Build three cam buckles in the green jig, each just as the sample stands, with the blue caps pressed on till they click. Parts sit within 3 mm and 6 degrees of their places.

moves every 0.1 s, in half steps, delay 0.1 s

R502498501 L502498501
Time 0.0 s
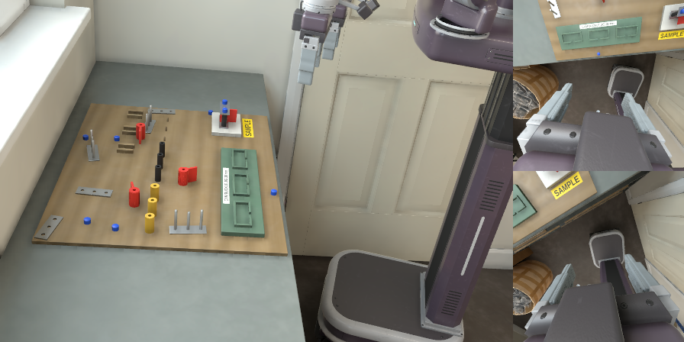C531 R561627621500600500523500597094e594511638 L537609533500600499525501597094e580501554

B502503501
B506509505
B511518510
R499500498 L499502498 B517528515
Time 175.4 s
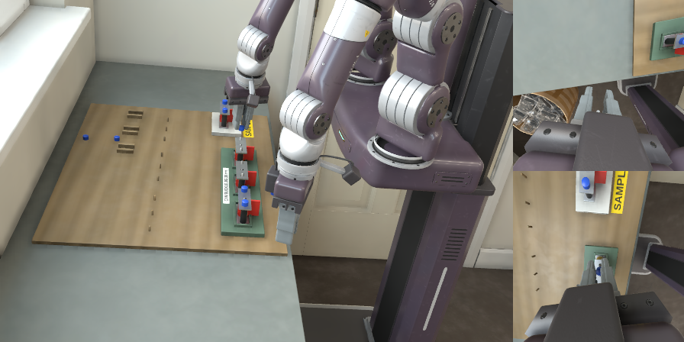C531 R506662572493598521595500530013e542547577 L527653454500600500531500595024e555537478

hold
R502500501
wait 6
R502498504
hold
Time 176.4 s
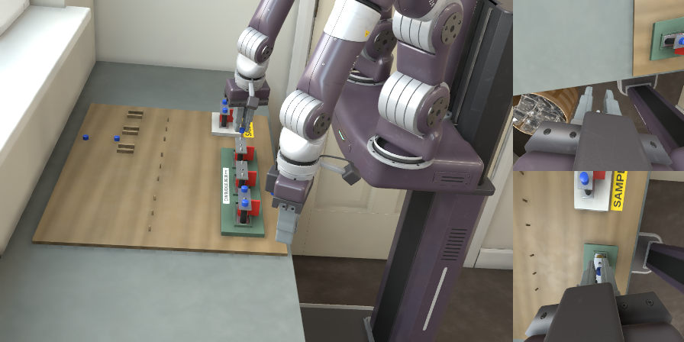C531 R506663572494598520596500530013e541547576 L527653454500600500531500595024e555537478

hold
hold
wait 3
R500508504
R500516507
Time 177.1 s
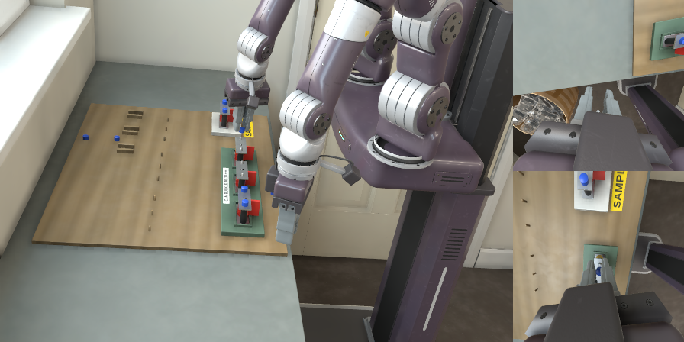C531 R506663572494598520596500530013e541547576 L527653454500600500531500595024e555537478

R500520507
R500520504
R501516503e488510493
R502508501e491506495
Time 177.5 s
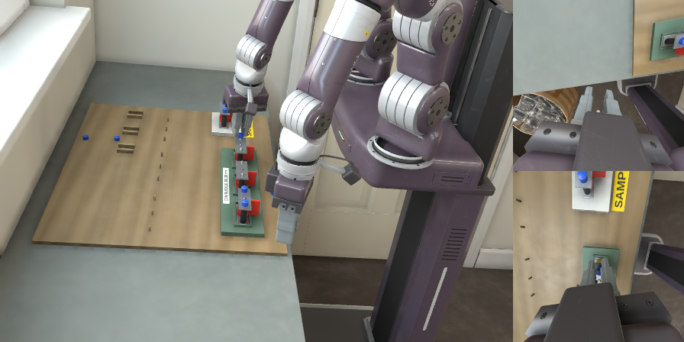C531 R505667573494598520596500529013e539550576 L527653454500600500531500595024e555537478

R502504501e497504498
Re501502498
hold
hold
R502500501502500501511
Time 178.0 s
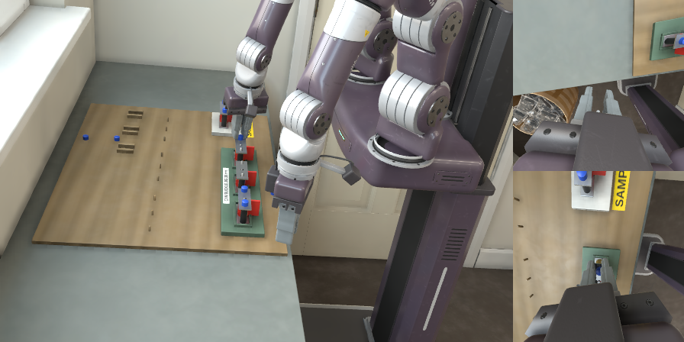C531 R505668573494598520596500530013e538551575 L527653454500600500531500595024e555537478

hold
hold
R502498504
hold
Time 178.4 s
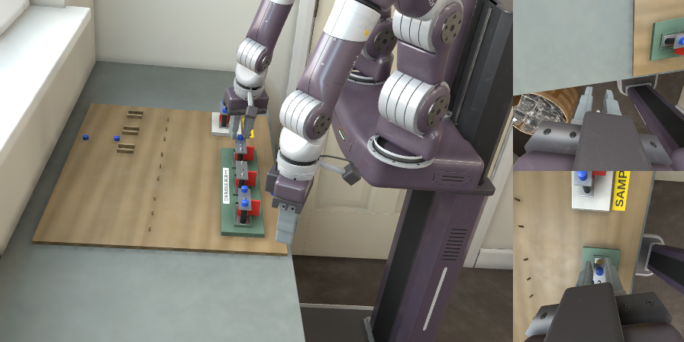C531 R505669573493598521596500530024e538551575 L527653454500600500531500595024e555537478

hold
hold
R496484502500498500504
R485468502500494500500
R449466506500486500500
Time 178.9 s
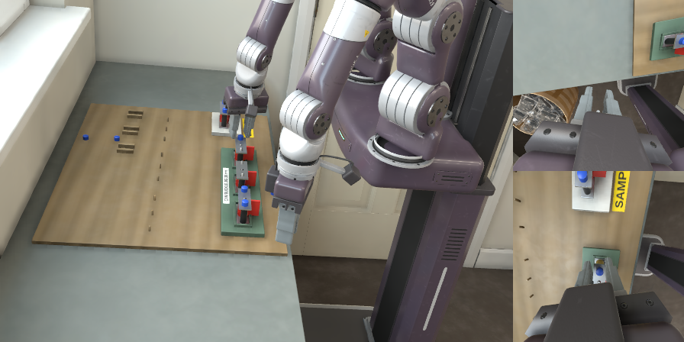C531 R505667573493598521595500530028e538550575 L527653454500600500531500595024e555537478

R411474511502478501500
R388486513503472502500
R380494515502464504500
R378498514504460505500
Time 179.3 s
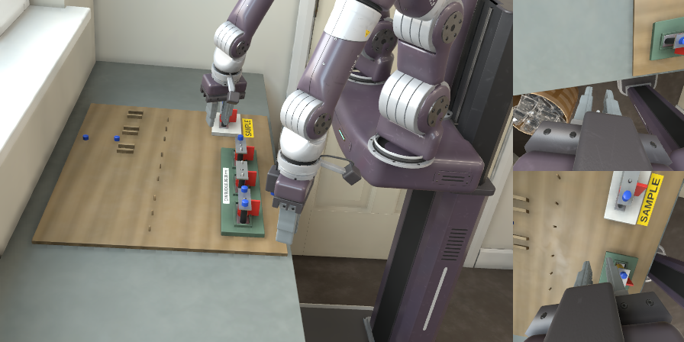C531 R488661575490597521590500545028e533551578 L527653454500600500531500595024e555537478

R381500513504460505500
R378498514503458507500
R377498516503458507500
R381502513503462507500
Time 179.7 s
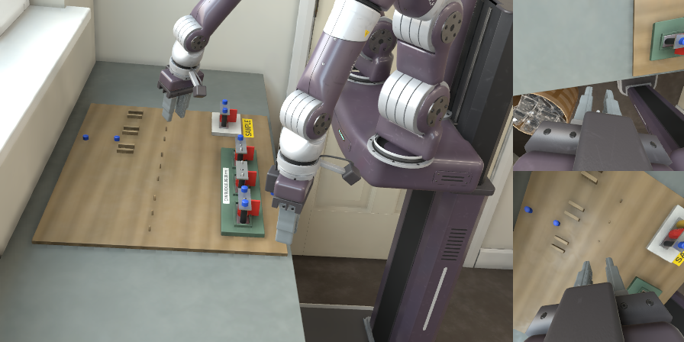C531 R461661578482597519572500570028e520559580 L527653454500600500531500595024e555537478

R384504513503464507500
R398512512501472506500
R420520512501482506500
R453522508501490506500
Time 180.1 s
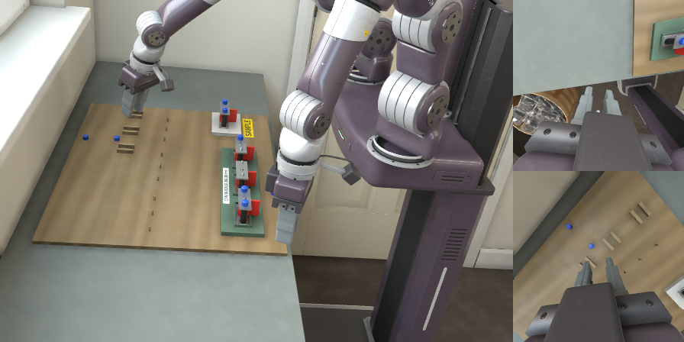C531 R436663581476596515552500586028e509573583 L527653454500600500531500595024e555537478

R479520503500494504500
R494512501
hold
hold
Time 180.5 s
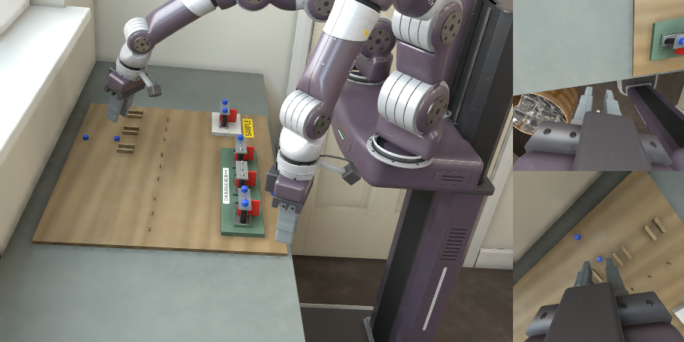C531 R429667582473595514547500588028e506581584 L527653454500600500531500595024e555537478

hold
hold
R499510502 Le506506506
R498522503
R494538506
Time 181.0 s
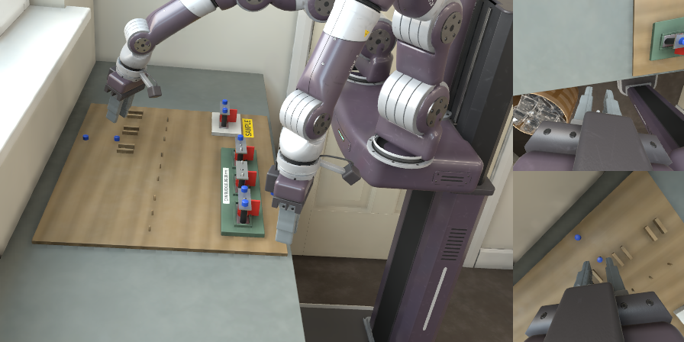C531 R429668582472595514547500588028e506582584 L527653454500600500531500595024e556537478

R492546505500500500500
R495548504
R497538505
R498524503
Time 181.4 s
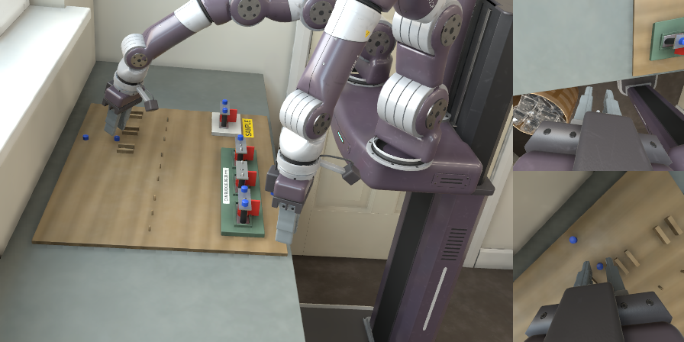C531 R427678583473595514547500588028e503591584 L527653454500600500531500595024e556538479

R501514503
hold
hold
R502498501
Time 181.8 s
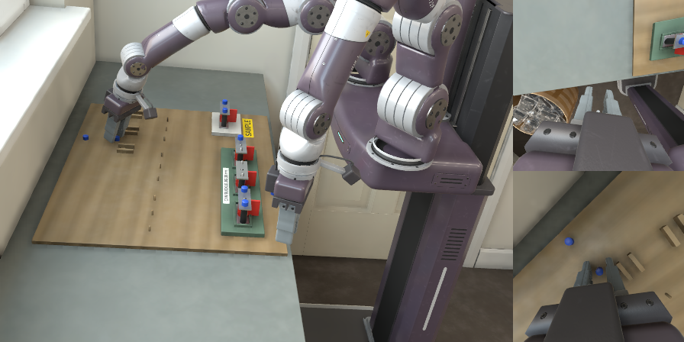C531 R427682583473595514547500588028e503594584 L527653454500600500531500595024e556538479

hold
R502498501500500500472
hold
hold
hold
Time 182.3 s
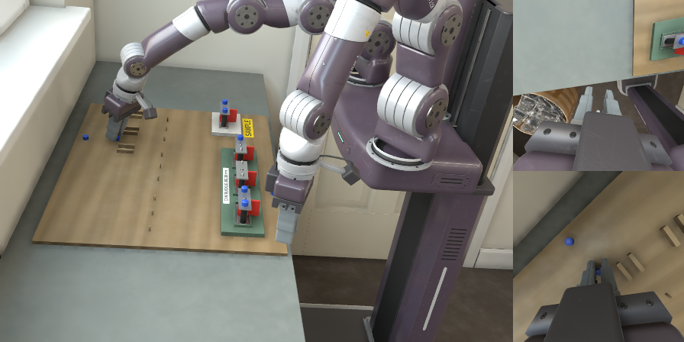C531 R427682583473595514547500588013e503594584 L527653454500600500531500595024e556538479

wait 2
R502482501
R502460501
R504430500500502500500
R515410498500504500500
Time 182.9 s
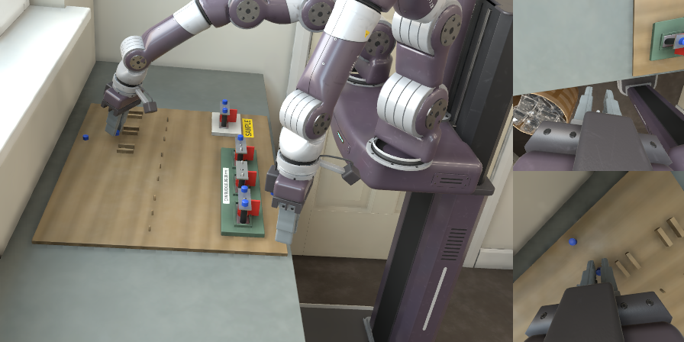C531 R427676583473595514547500588013e503591584 L527653454500600500531500595024e556538479

R550418488501510498500
R585440477501514498500
R605466471501518498500
R613488469499522497500
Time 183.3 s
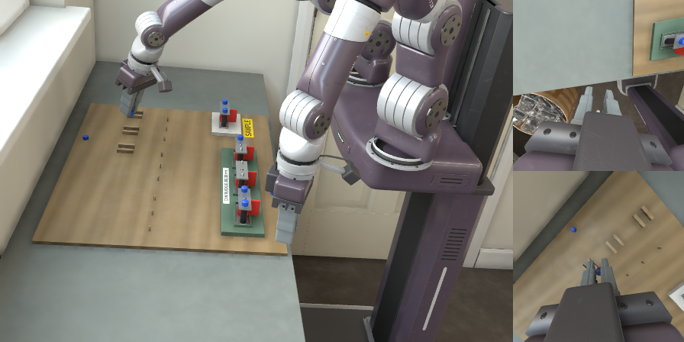C531 R439661579473595517554501584013e511572582 L527653454500600500531500595024e556538479

R613498469499524497500
R616500468499526497500
R618498469499526497500
R618498469499526497500
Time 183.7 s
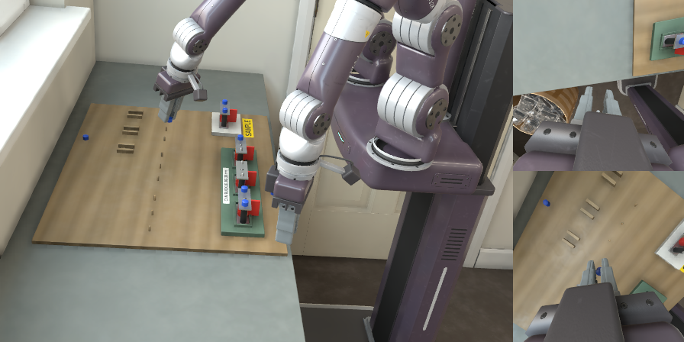C531 R464660572477595521568501573013e523559577 L527653454500600500531500595024e556538479

R618500469499524497500
R616500468499522497500
R607500472499520497500
R596502475499516497500
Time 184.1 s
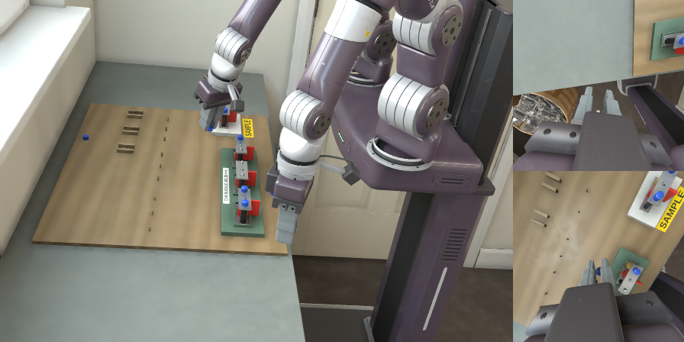C531 R489660565481595524580501560013e536552572 L527653454500600500531500595024e556538479

R578506480499512497500
R559508485499508497500
R539508491
R521508497500502500500
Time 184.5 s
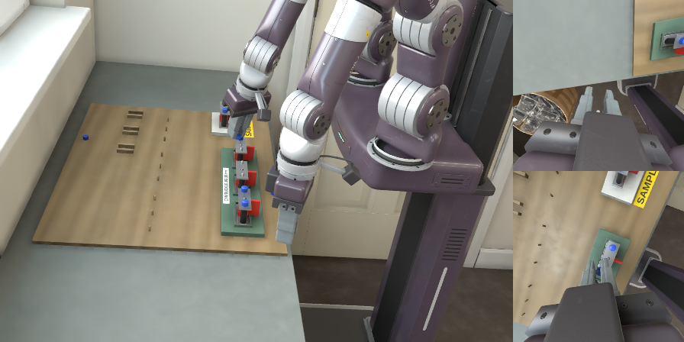C531 R504661560483595526584500554013e544550569 L527653454500600500531500595024e556538479

R512506500500502500500
hold
hold
hold
hold
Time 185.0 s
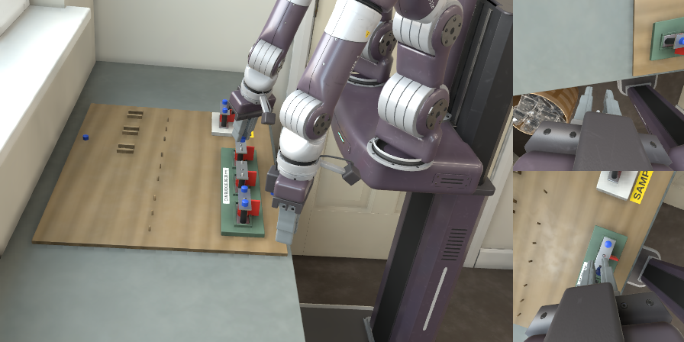C531 R506662560484595526585500553013e545550568 L527653454500600500531500595024e556538479

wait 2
R500506500
R500516500
R501520503
R501520503499500502500
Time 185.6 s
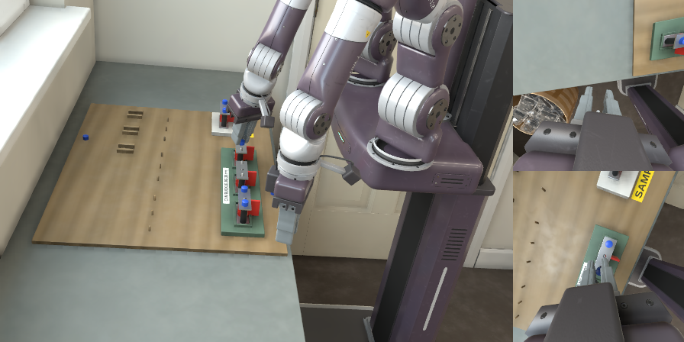C531 R505665559484595526585500553013e544551567 L527653454500600500531500595024e556538479

R502516501
R502508501
R502502501
hold
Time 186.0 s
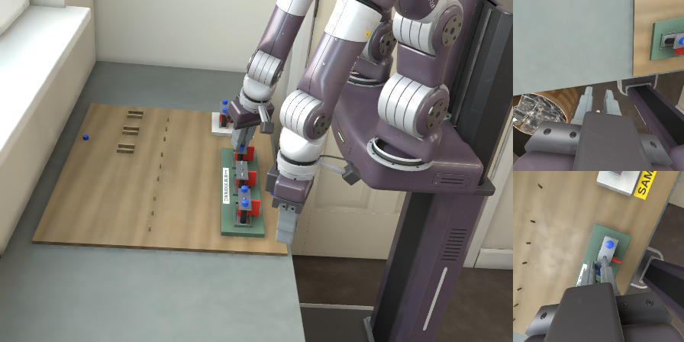C531 R505668560483595526585500553013e543554566 L527653454500600500531500595024e556538479

hold
R501500503500500500511
hold
hold
hold
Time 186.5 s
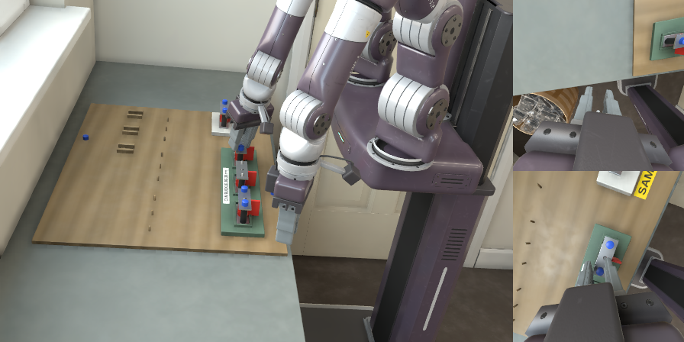C531 R505668560484595526585500553024e542554566 L527653454500600500531500595024e556538479

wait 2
R499484502502498501504
R488470504501496503500
R457468513501488503500
R422472520502480501500
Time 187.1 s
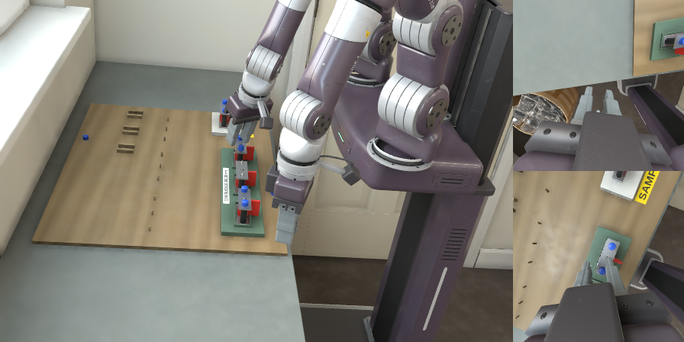C531 R503664560482595526583501556028e544552567 L527653454500600500531500595024e556538479

R401482523503474502500
R392492527506468506500
R386498528506462506500
R387498527505460508500
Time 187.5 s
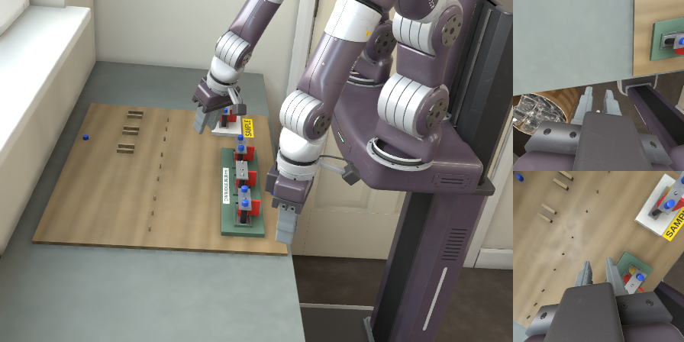C531 R480661566475594524569500572028e536553571 L527653454500600500531500595024e556538479

R390498526505458510500
R390498526505456510500
R388496525504456509500
R386496524503458511500
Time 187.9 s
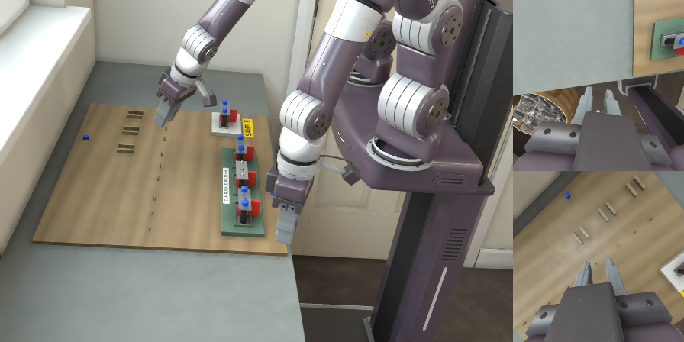C531 R456661571464591518543500590028e525559576 L527653454500600500531500595024e556538479

R385498526503458511500
R388498525501460510500
R388500525501464510500
R395504525501470510500
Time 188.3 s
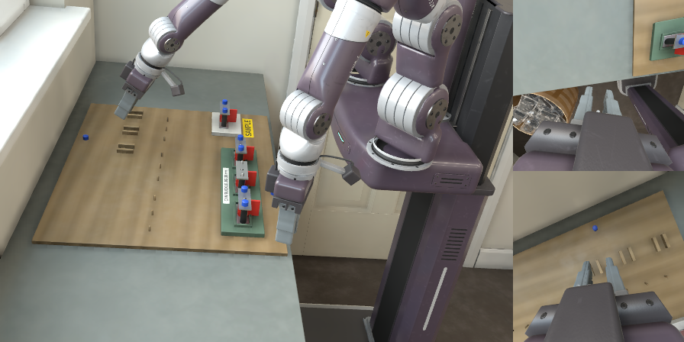C531 R431661576455589506514500599028e513567582 L527653454500600500531500595024e556538479

R413512519499478509500
R433520513499484506500
R460522508500490504500
R483518504
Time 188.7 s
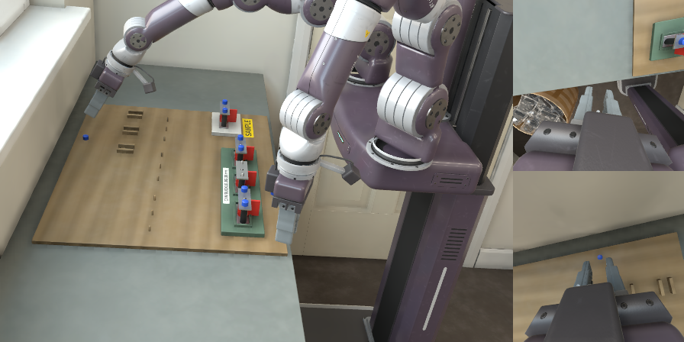C531 R413664580451587499498500600028e504583587 L527653454500600500531500595024e556538479

R494510501
hold
hold
hold
R502498501500498500500
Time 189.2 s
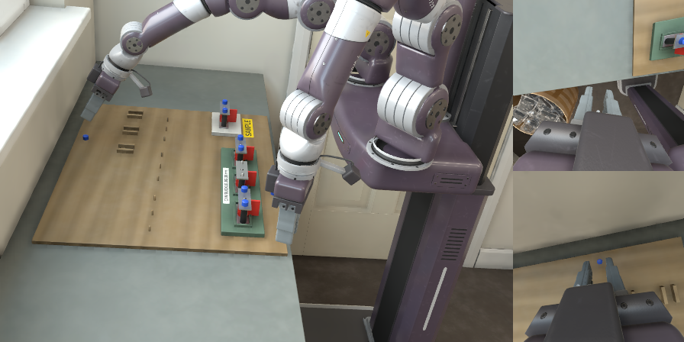C531 R412666580450587499497500600028e503587587 L527653454500600500531500595024e556538479

hold
hold
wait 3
R500510500
R497522501
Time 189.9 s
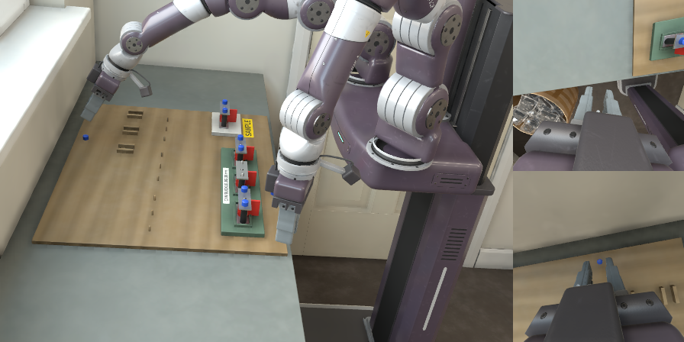C531 R412666580450587498497500600028e503587588 L527653454500600500531500595024e556538479

R493538500
R488548500
R488546500499500502500
R492538502
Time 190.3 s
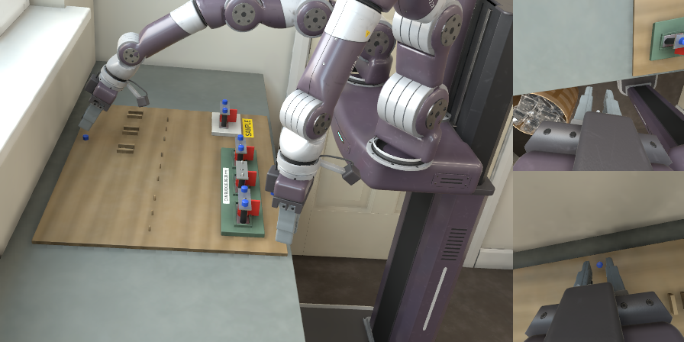C531 R410674580451587499497500600028e501596587 L527653454500600500531500595024e556538479

R494524501
R497514501
hold
hold
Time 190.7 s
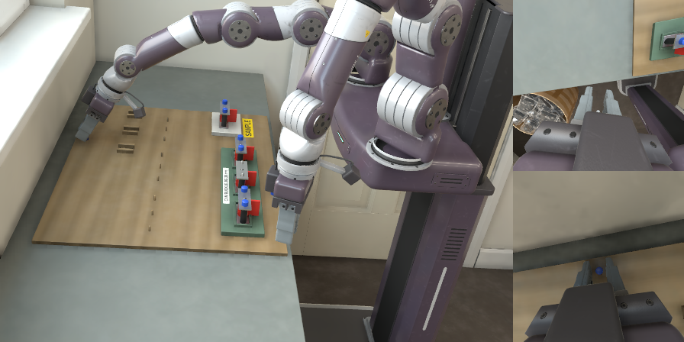C531 R408681580450587498497500600028e500605587 L527653454500600500531500595024e556538479

hold
hold
R504498500500500500472
hold
R502498501
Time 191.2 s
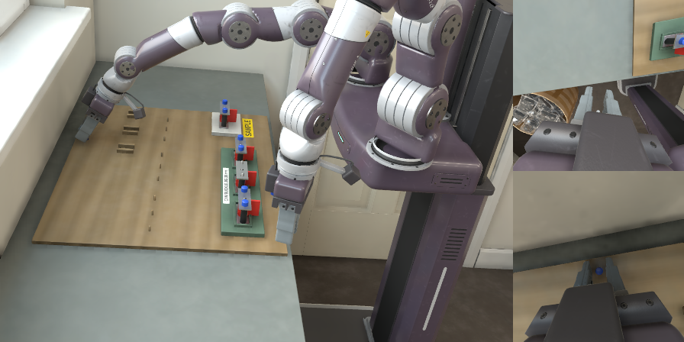C531 R408681580450587498497500600017e500604587 L527653454500600500531500595024e556538479

hold
hold
hold
R502482501
